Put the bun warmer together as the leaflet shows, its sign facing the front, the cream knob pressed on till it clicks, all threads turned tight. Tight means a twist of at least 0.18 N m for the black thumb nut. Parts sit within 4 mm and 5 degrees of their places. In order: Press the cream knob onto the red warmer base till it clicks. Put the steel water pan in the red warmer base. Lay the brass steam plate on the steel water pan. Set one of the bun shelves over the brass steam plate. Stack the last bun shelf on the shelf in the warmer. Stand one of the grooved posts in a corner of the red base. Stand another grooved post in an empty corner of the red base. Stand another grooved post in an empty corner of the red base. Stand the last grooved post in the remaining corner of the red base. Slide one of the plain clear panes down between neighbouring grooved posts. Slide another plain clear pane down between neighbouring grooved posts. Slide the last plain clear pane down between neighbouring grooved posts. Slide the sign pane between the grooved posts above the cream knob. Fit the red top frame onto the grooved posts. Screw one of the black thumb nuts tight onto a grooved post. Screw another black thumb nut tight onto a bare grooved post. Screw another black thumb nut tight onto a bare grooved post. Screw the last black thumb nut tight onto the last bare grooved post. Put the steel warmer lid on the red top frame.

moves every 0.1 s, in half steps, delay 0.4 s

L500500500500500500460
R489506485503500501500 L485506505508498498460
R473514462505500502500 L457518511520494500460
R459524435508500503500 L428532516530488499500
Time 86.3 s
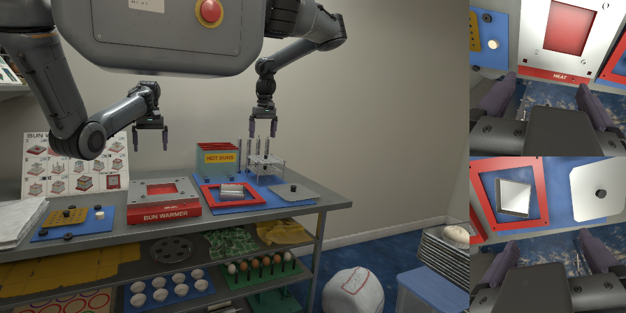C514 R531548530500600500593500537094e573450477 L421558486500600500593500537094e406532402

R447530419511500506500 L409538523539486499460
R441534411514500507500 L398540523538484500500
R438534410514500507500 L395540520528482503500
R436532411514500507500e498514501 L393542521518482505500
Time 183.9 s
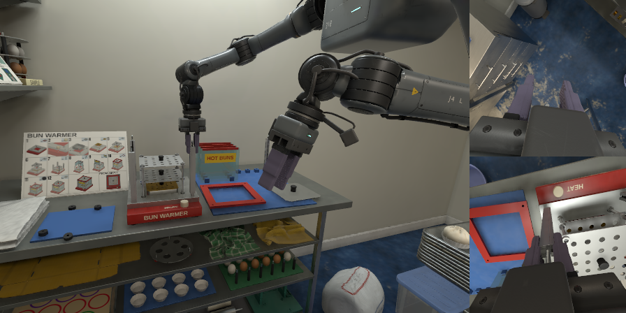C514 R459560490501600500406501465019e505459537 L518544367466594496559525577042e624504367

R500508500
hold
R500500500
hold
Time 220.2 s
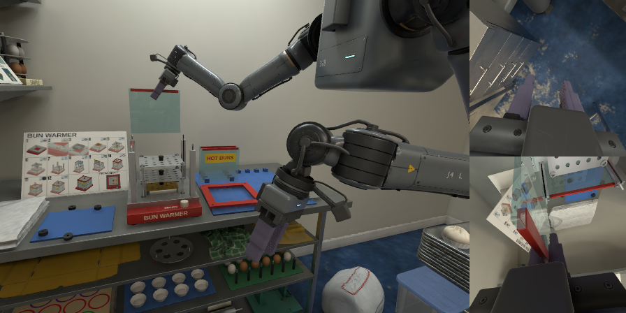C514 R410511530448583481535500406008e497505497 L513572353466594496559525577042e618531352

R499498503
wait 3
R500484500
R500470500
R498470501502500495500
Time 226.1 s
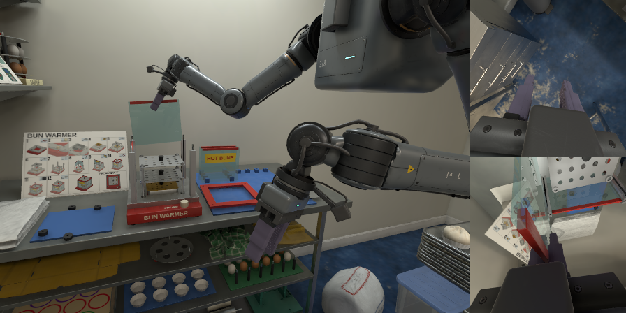C514 R410523530454587483535500406008e499511490 L513572353466594496559525577042e618532353

R504574503
R503584501
R502590499
R500586500
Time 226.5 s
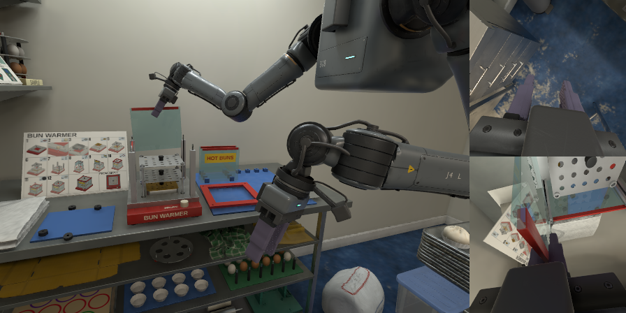C514 R411532530452586482535500406008e501513486 L513572353466594496559525577042e618532353

R500576500
R501564502
R501550502
R500534500
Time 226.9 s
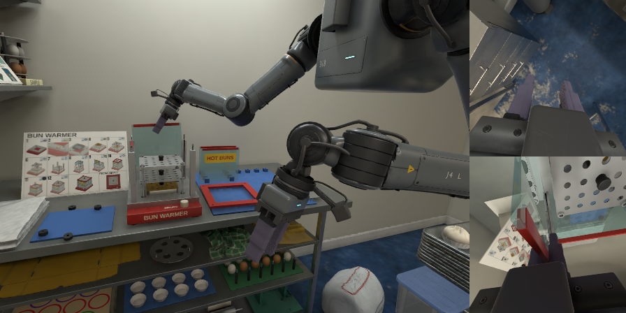C514 R411550531451585482535500406008e503516481 L513572353466594496559525577042e618532353

R500518500
hold
hold
hold
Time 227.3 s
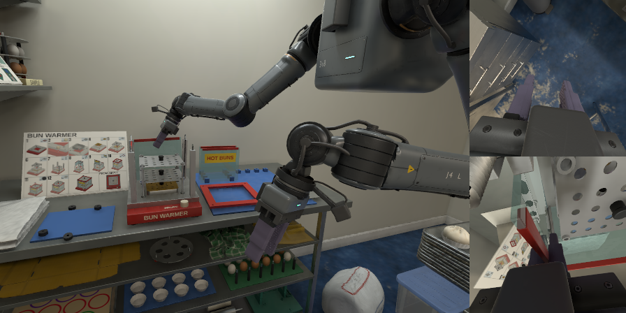C514 R411565531451585482535500406008e503516479 L513572353466594496559525577042e618532353

hold
R502506499
R502502504503502496514
R502500504
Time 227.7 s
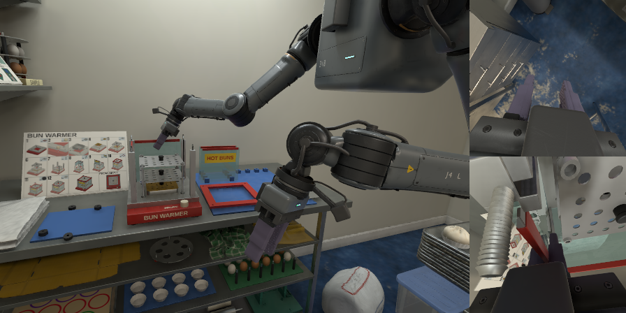C514 R411566531450584481535500406008e503516479 L513572353466594496559525577042e618532353

hold
hold
R500494500
R503468501
R510440502
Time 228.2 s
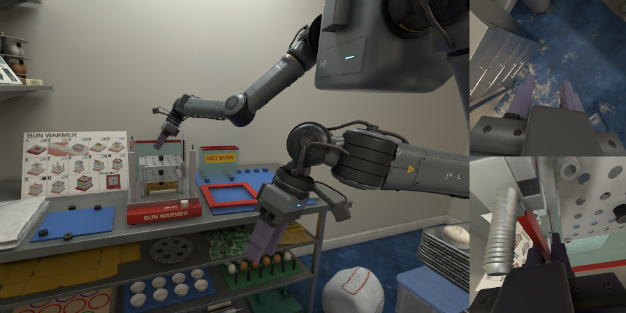C514 R412566532450585481535500406021e502516479 L513572353466594496559525577042e618532353

R536426505
R564430510498500501500
R584450529499502503500
R590468551499502503500
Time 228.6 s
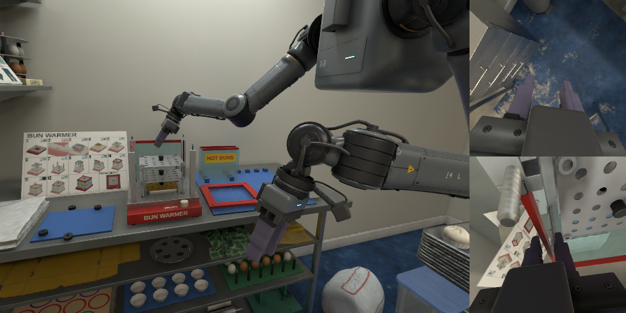C514 R412561532451585482535501406022e503516479 L513572353466594496559525577042e618532353

R582480576
R566492593498502501500e500494538
R542522600496502502500e486482542
R522552594
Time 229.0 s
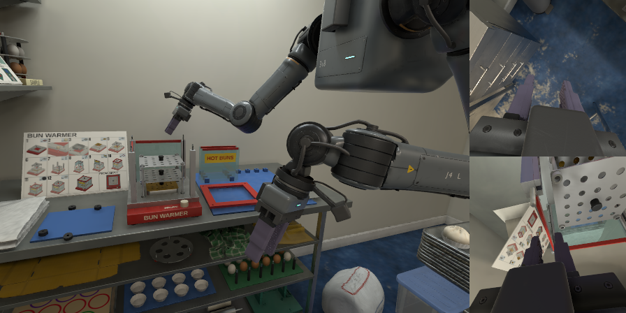C514 R427548536449584483534501406022e509522480 L513572353466594496559525577042e618532353

R510564592501502502500
R507564585
R505552564
R504534542
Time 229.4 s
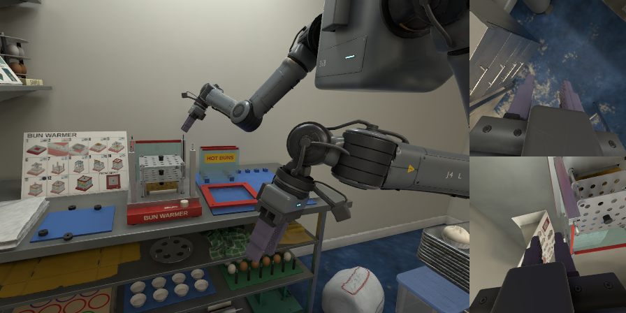C514 R439550556448583482533500405022e510521487 L513572353466594496559525577042e618532353

R501518522
hold
hold
hold
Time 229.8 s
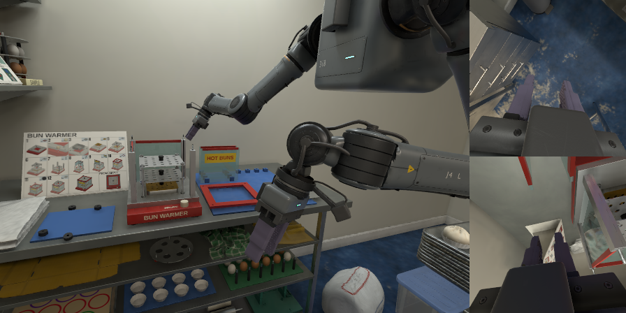C514 R440562572447583482532500405022e507516500 L513572353466594496559525577042e618532353

R500500500498500501500
hold
B496499500
B484496500
B469492500
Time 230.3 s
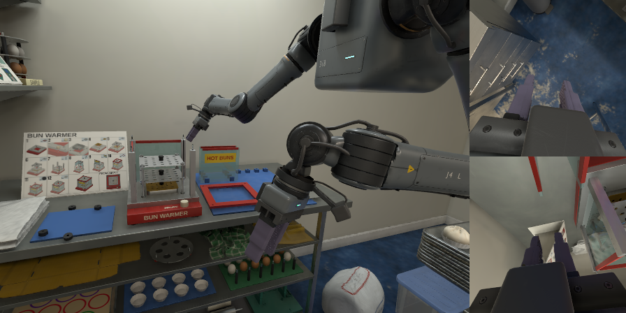C514 R440563574447583483532501405022e507515502 L513572353466594496559525577042e618532353

B457488501
B451487501
B453488500
B461490500
